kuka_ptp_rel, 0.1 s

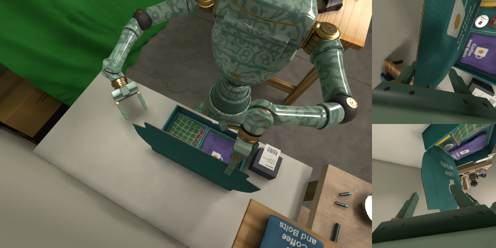R joints 56 58 -51 75 145 -62 -55, 591 -302 1033, 45 78 -43, -87 50 0, 81. L joints 98 29 -81 87 93 -98 -2, 632 140 1142, 56 0 -83, -83 -1 -56, 78. Torso joints 368. Base. Camera 856 67 1864, -35 -17 -92, -47 88 2

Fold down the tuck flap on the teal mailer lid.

L: PTP_REL {A1 -0.71, A2 0.95, A3 -0.33, A4 2.75, A5 -3.78, A6 1.08, A7 1.64}
L: GRIP(74.6)
